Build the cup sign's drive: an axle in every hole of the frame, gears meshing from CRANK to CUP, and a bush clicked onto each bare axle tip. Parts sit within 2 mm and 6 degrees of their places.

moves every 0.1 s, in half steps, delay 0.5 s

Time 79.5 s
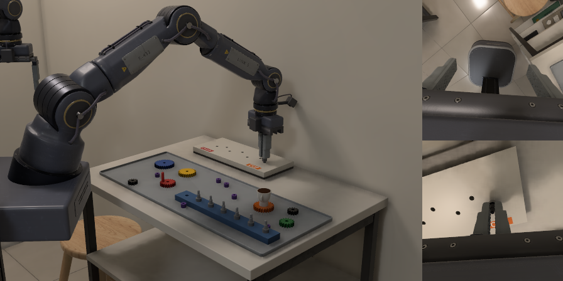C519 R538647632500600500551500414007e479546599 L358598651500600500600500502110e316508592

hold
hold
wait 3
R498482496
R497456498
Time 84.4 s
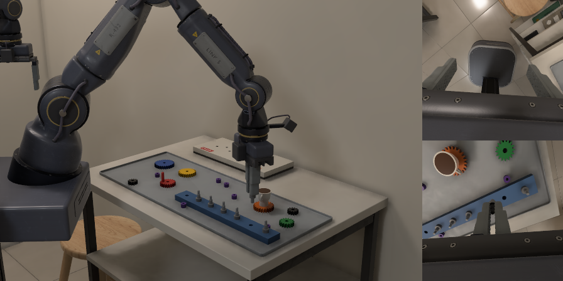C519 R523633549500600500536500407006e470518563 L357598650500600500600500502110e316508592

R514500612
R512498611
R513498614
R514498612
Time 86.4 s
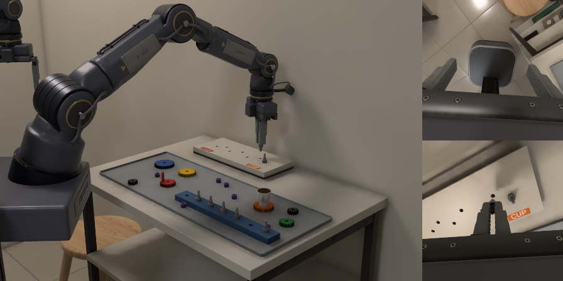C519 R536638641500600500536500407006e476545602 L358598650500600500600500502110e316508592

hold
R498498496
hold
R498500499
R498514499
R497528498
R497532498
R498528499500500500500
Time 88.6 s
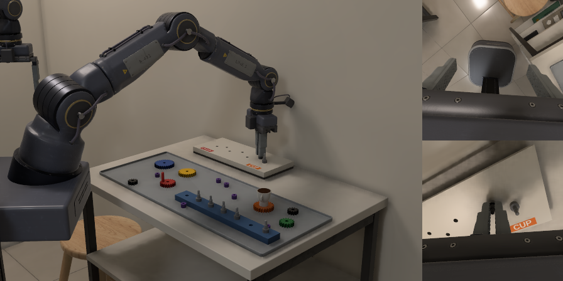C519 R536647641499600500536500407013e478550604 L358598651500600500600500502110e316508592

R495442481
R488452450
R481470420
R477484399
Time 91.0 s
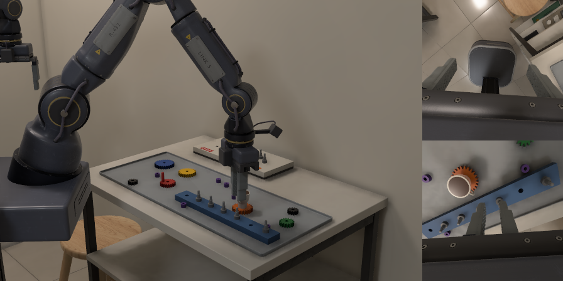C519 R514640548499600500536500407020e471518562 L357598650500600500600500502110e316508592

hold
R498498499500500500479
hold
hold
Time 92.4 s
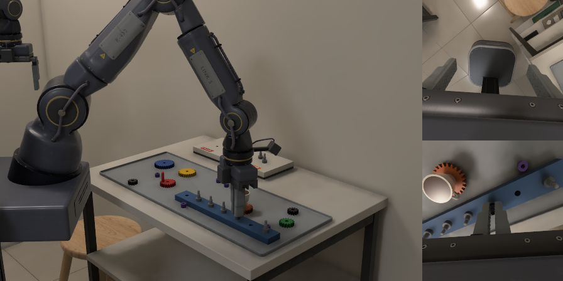C519 R514647545499600500536500407007e476523561 L358598651500600500600500502110e316508592

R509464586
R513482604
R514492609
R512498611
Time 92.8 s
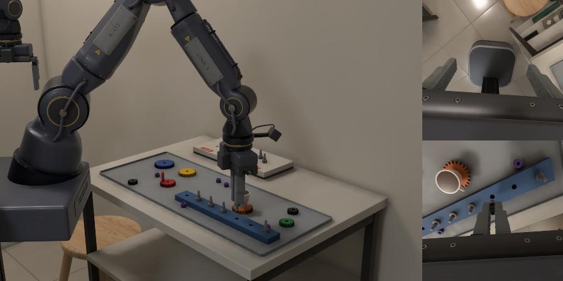C519 R514638546500600500536500407007e469517562 L358598650500600500600500502110e316508592

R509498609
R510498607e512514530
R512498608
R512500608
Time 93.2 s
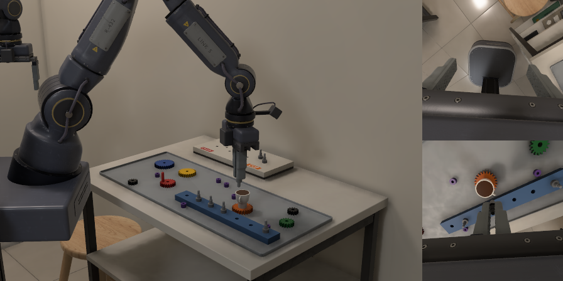C519 R516631562499600499536500407007e464514565 L358598651500600500600500502110e316508592

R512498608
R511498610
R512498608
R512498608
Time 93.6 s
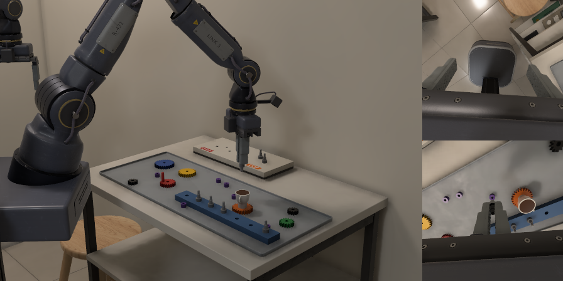C519 R519630588499600499536500407007e467517574 L358598651500600500600500502110e316508592

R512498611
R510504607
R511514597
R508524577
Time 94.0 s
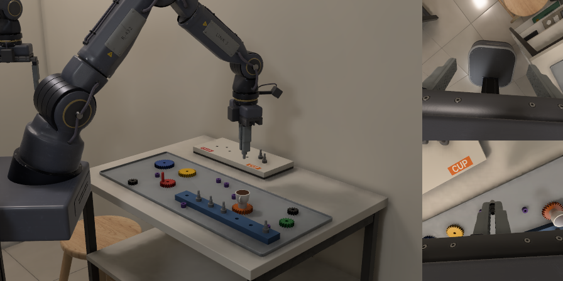C519 R522630609499600499536500407007e469521582 L358598651500600500600500502110e316508592

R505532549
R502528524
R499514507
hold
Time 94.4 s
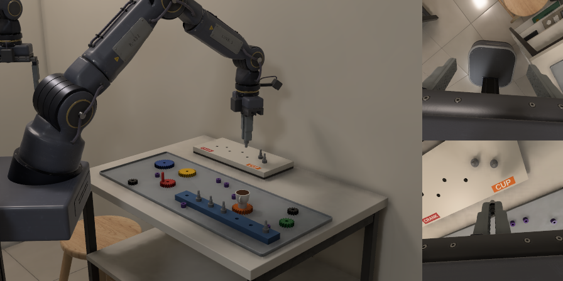C519 R525631632499600499536500407007e471530593 L358598651500600500600500502110e316508592

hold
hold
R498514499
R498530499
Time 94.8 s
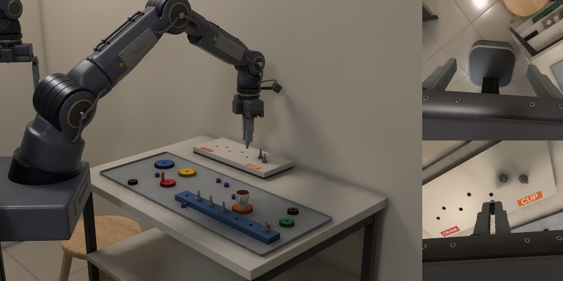C519 R526637644499600499536500407007e473539601 L358598651500600500600500502110e316508592

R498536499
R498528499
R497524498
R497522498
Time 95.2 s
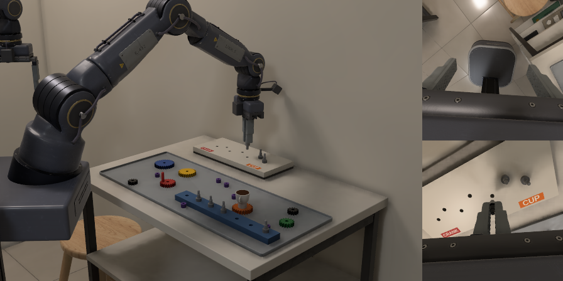C519 R526638644499600500536500407007e473540601 L358598651500600500600500502110e316508592

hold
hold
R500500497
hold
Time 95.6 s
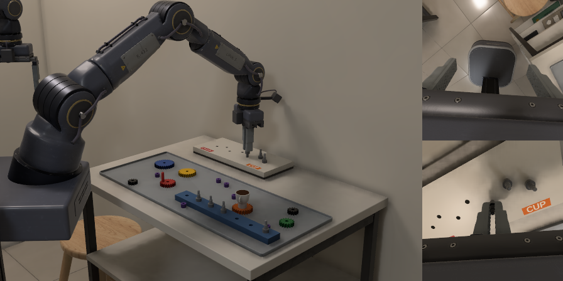C519 R526645644499600500536500407007e475543603 L358598651500600500600500502110e316508592

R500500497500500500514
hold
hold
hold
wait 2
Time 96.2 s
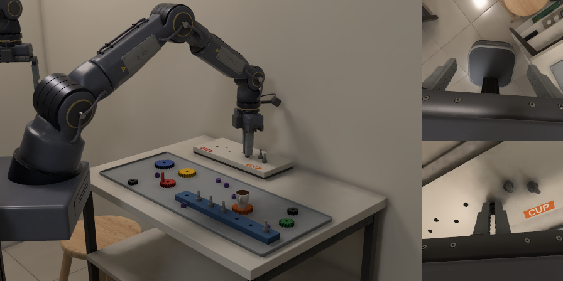C519 R526647644499600500536500407007e475545603 L357598651500600500600500502110e316508592

R497492498
R497468498
R496446495
R492446468
R485460438
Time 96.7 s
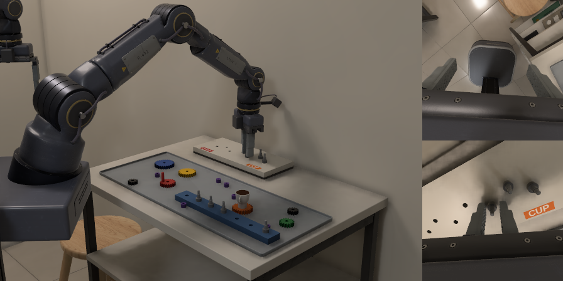C519 R526648644499600500536500407021e476545603 L358598651500600500600500502110e316508592

R480478411
R477490399
R475496392
R475496392
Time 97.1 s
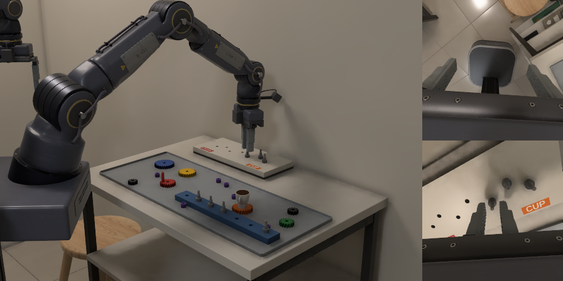C519 R526642644499600500536500407021e474542602 L358598651500600500600500502110e316508592

R476496395
R475498392
R474498394
R475498392
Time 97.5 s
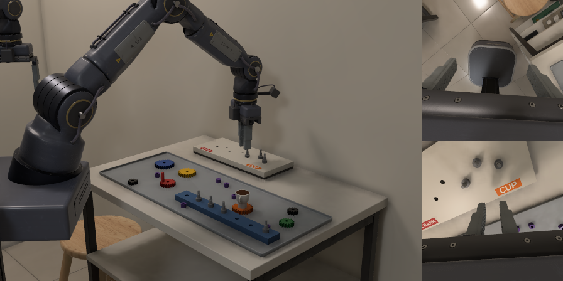C519 R523637628500600500536500407021e472530593 L358598650500600500600500502110e316508592

R476498395
R476498395
R476498395
R477498393
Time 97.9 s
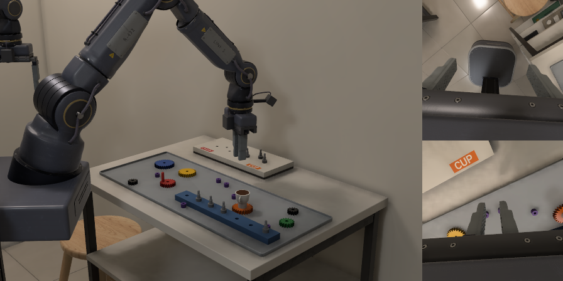C519 R518637606500600500537500407021e469522581 L358598651500600500600500502110e316508592

R475502392
R476510398
R480524416
R487536439
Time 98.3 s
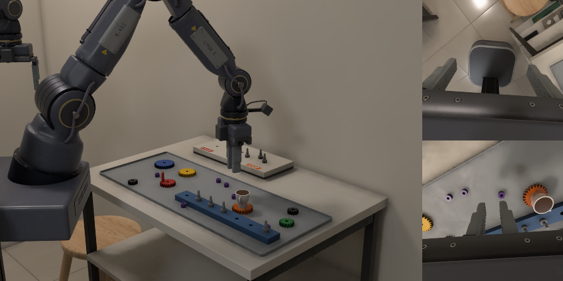C519 R513637584499600500536500407021e466516572 L358598651500600500600500502110e316508592

R491546465
R495546486
R497530498
hold
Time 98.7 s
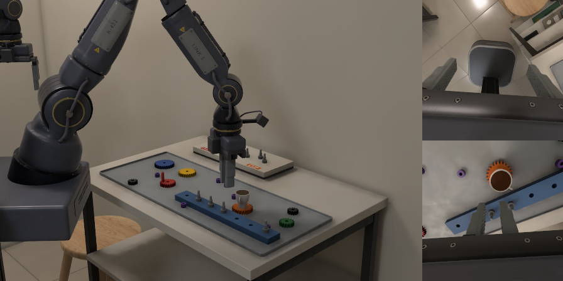C519 R508638562499600500536500407021e465514564 L358598650500600500600500502110e316508592

hold
hold
R498498499501500498479
hold
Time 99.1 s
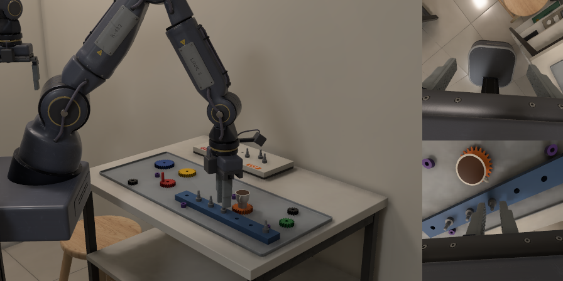C519 R506647553499600500536500407021e471519563 L358598651500600500600500502110e316508592

hold
hold
hold
hold
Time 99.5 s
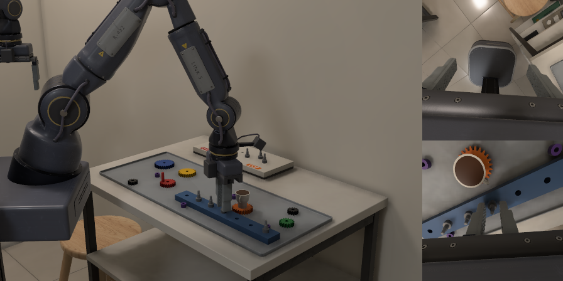C519 R506648553499600500536500407021e472519563 L358598651500600500600500502110e316508592

R498496499
R498478499
R498460499
R498450499
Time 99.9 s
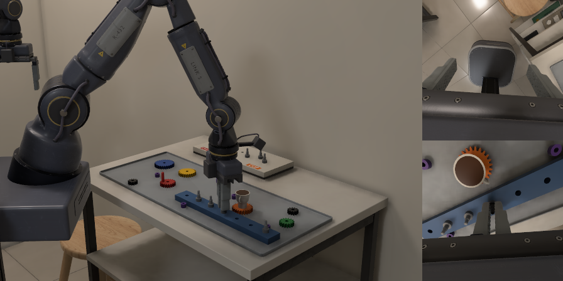C519 R506648554500600500536500407006e472519563 L358598651500600500600500502110e316508592

R499448502
R502440520
R505436542500498500500
R511450574
R515470598500498500500
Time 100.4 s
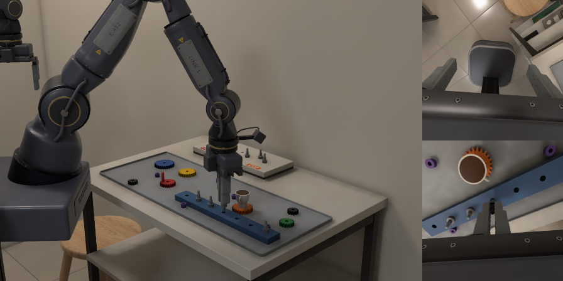C519 R506641554500600500537500407006e467515562 L358598651500600500600500502110e316508592

R518488610500498500500
R518496613500496500500
R517500615
R516498614
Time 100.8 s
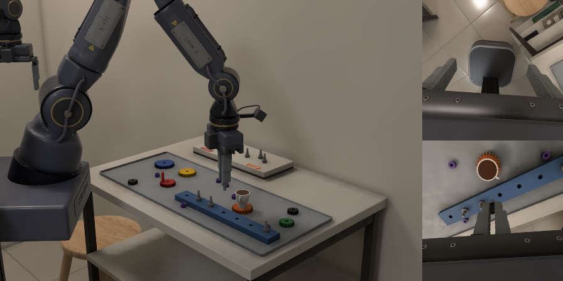C519 R507631560500600500537500407006e460511562 L358598651500600500600500502110e316508592

R517498612500498500500e523526538
R518498610
R517498615503496500500
R516498614
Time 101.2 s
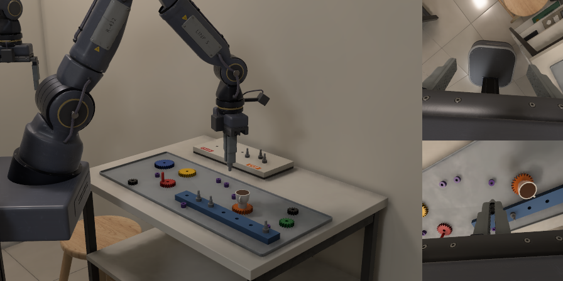C519 R512629586500600499539499408006e462512569 L358598651500600500600500502110e316508592

R516498614
R517498612500498500500
R517498612
R517502612501496498500
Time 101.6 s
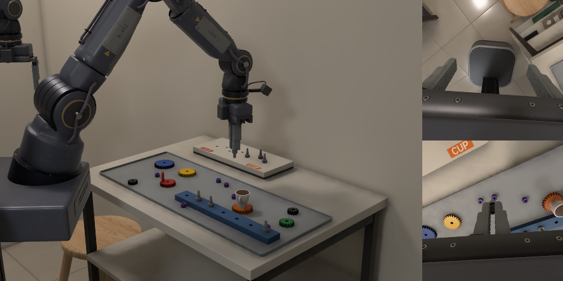C519 R515629607500600499540499408006e465517575 L358598651500600500600500502110e316508592

R516514604
R516526591501498498500
R509536560
R504540534501498498500
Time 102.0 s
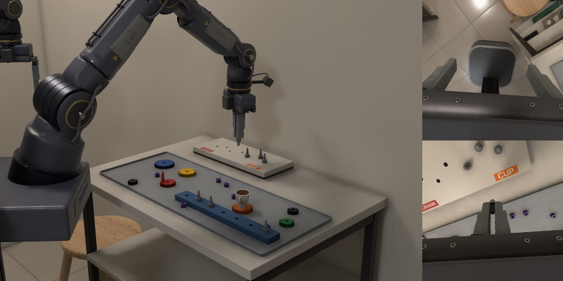C519 R519629631499600499542500409006e469525587 L358598651500600500600500502110e316508592

R500526510
hold
hold
hold
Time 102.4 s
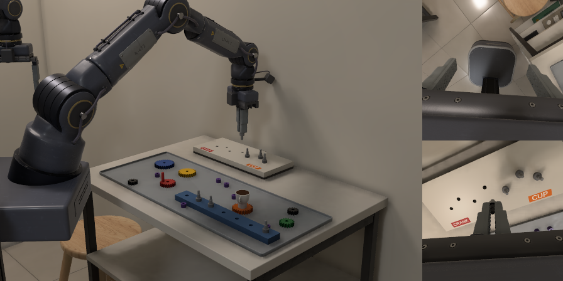C519 R523633652500600499544499410006e472538601 L358598651500600500600500502110e316508592

R500514497
R500530497
R500534497
R498528499
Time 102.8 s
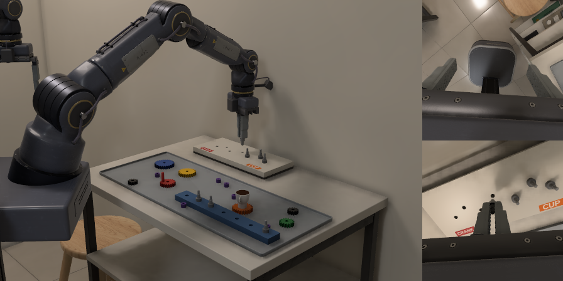C519 R523637655500600500544500410006e473544605 L358598650500600500600500502110e316508592

R497524498
R498522496
hold
R498504499
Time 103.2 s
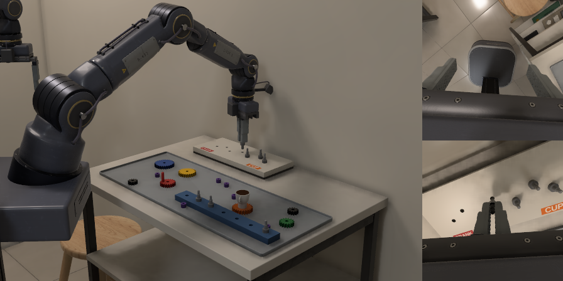C519 R523642654500600500544500410006e474545605 L358598651500600500600500502110e316508592

hold
hold
R498500499500500500514
hold
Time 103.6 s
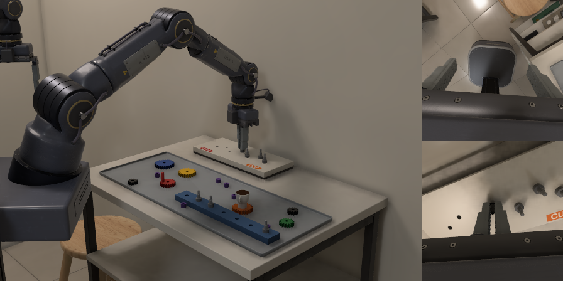C519 R523647654500600500544500410006e475548606 L358598651500600500600500502110e316508592

hold
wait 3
R497492498
R497472498
R498454493
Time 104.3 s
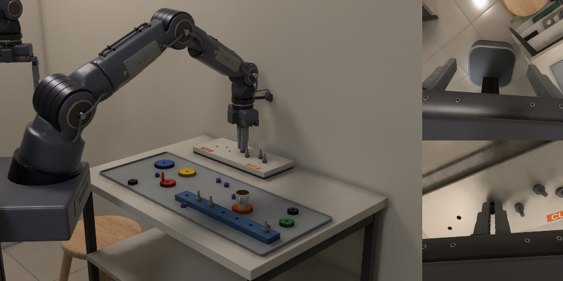C519 R523647655500600500544500410006e475549606 L358598651500600500600500502110e316508592

R492448468
R482458438
R475472412
R471486397
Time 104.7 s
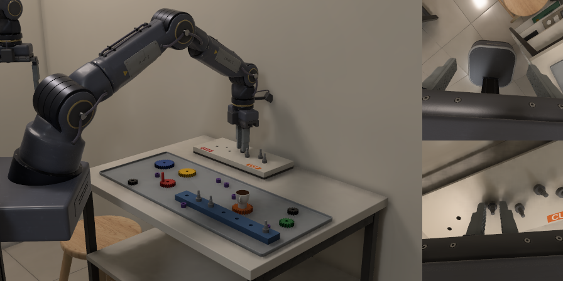C519 R523646654500600500544500410020e475548606 L358598651500600500600500502110e316508592

R472496389
R471498391
R470498388
R469496390
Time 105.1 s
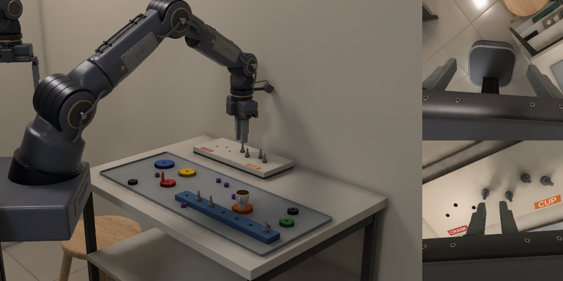C519 R522638649500600500544500410020e473539601 L358598651500600500600500502110e316508592

R470498388
R471498391
R470498388
R469498390
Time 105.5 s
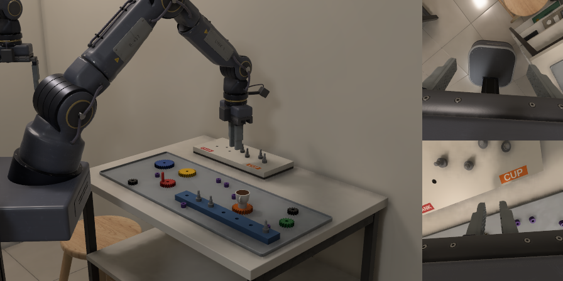C519 R516637627500600500544500410020e470526589 L358598651500600500600500502110e316508592

R470498388
R469498390
R471502391
R471510397
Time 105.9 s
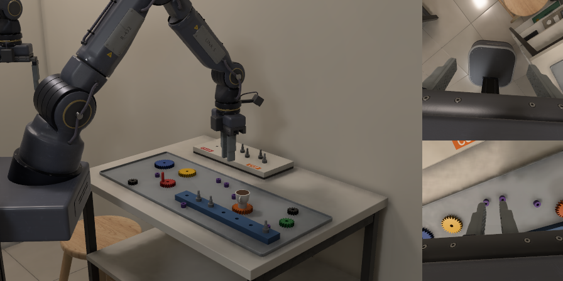C519 R510637604500600500544500410020e466518577 L358598651500600500600500502110e316508592

R476524413
R484536436
R491546465
R495546486
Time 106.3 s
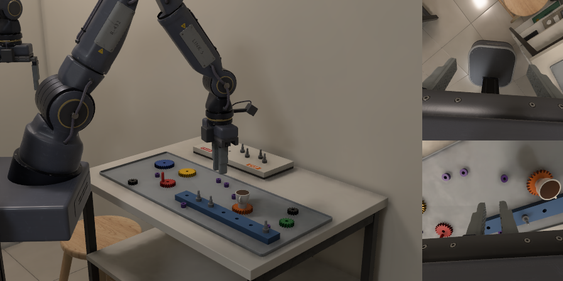C519 R504637581500600500544500410020e462513568 L358598651500600500600500502110e316508592

R497530498
hold
hold
hold
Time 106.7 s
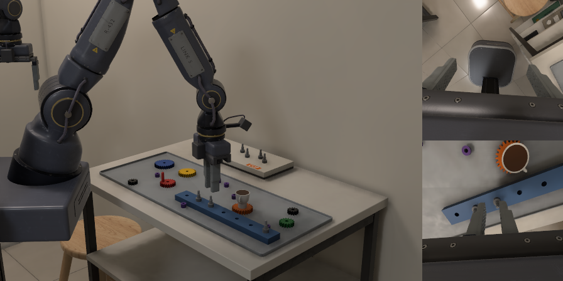C519 R499642563500600500544500410020e463513563 L358598651500600500600500502110e316508592

R498498499500500500480
hold
hold
hold
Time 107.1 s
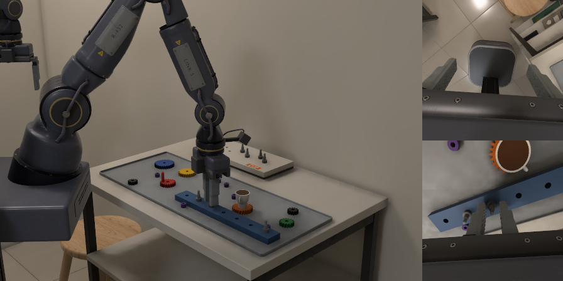C519 R499648562500600500544500410020e469517564 L358598651500600500600500502110e316508592

hold
hold
R498496499
R498478499
R500458503
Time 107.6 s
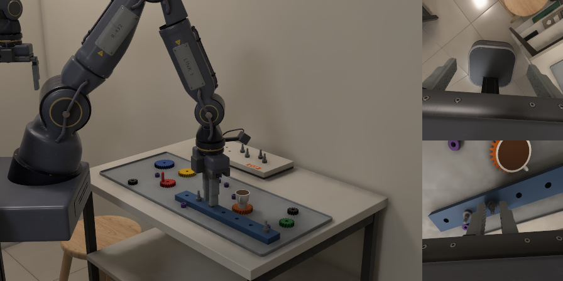C519 R499648562500600500544500410016e469517564 L358598651500600500600500502110e316508592

R503446525500498500500
R508448552
R512462583500498500500
R514480602500498500500
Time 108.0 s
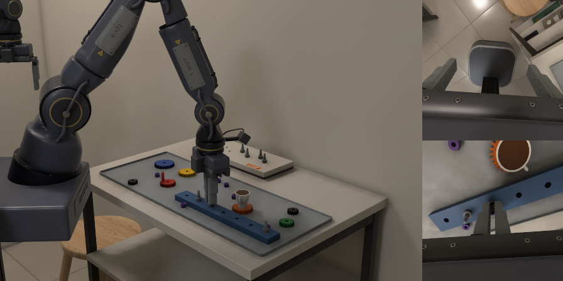C519 R499648562500600500544500410006e469517564 L358598651500600500600500502110e316508592

R514492612500496500500
R516498616e519518535
R516498614503498500500
R516498614503498500500
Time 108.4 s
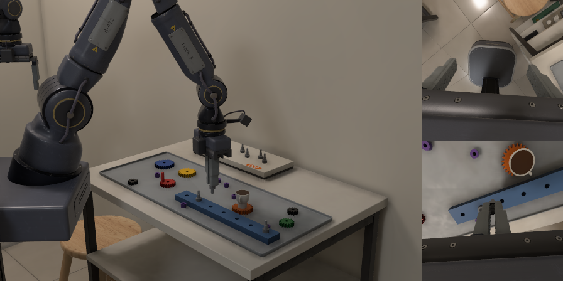C519 R500637569500600499545499411006e461512564 L357598651500600500600500502110e316508592

R516498616502496501500
R516500614500496500500
R516498614
R516498614501498498500
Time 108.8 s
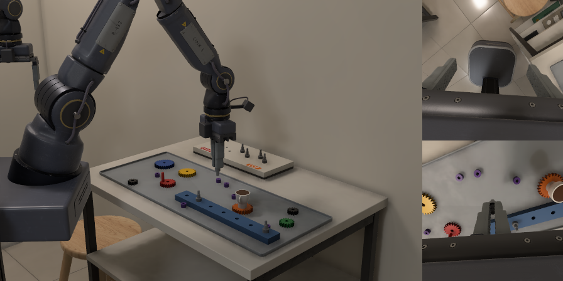C519 R504636596500600499547499412006e464515572 L358598651500600500600500502110e316508592

R516498616503496500500
R516498614
R514498605500498500500
R513500597500498500500
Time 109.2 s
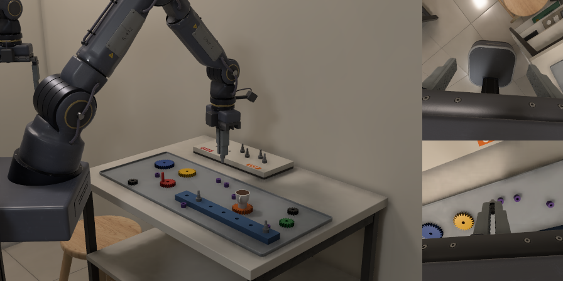C519 R507636617499600499549500413006e466520581 L358598651500600500600500502110e316508592

R511504580
R507506556501498498500
R502502530
hold
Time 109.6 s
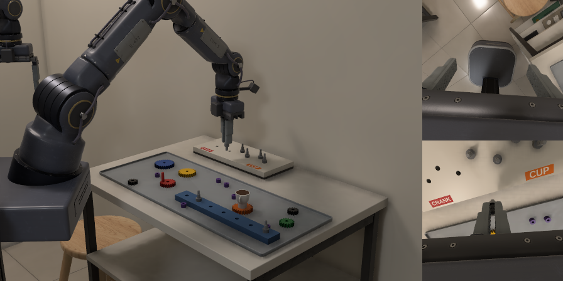C519 R511636641499600500550500414006e469529594 L358598651500600500600500502110e316508592

hold
R500498497
hold
R498502499
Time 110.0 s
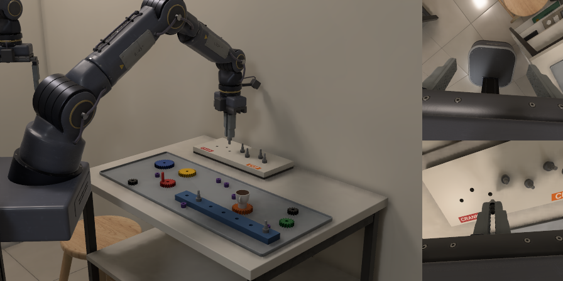C519 R513637657499600499552500414006e470539604 L358598651500600500600500502110e316508592

R498514499
R500528497
R500532497
R497530498
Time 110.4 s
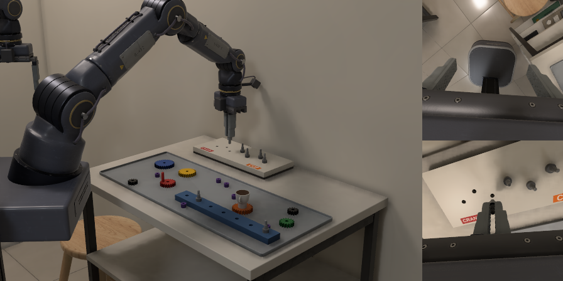C519 R514637657500600500552500414006e470539605 L358598650500600500600500502110e316508592

R496524499
R497522498
R500514497
hold
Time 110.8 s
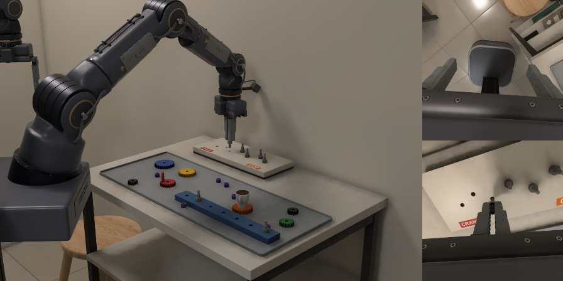C519 R514642657500600499552500414006e471541606 L358598651500600500600500502110e316508592

hold
hold
R498500499500498500514
hold
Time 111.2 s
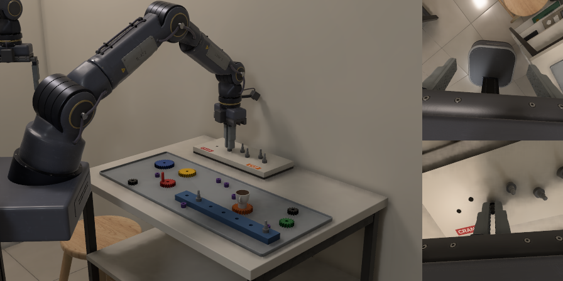C519 R514647657500600500552500414007e472544607 L358598651500600500600500502110e316508592

hold
hold
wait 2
R497482498
R497456498
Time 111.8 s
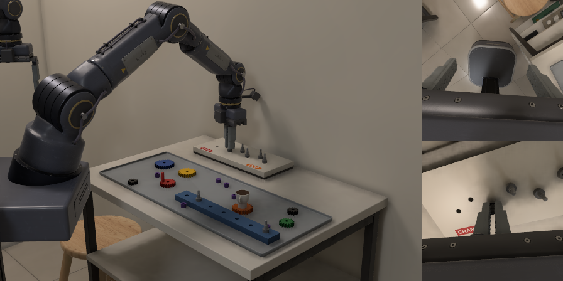C519 R514647657500600500552500415006e472545607 L358598651500600500600500502110e316508592

R500442480500502500500
R504454450500504500500
R510470419500506500500
R511484402500506500500
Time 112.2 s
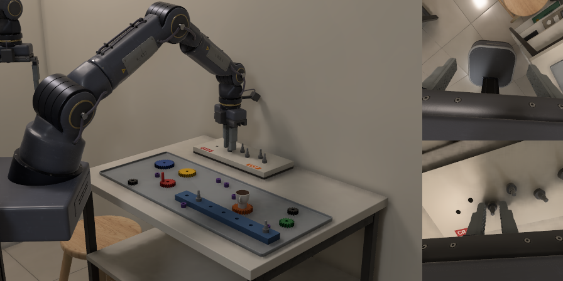C519 R514647657499600500552500415020e472545607 L358598651500600500600500502110e316508592

R514492391500506500500
R512496387500506500500
R510498389500506500500
R510498389500506500500
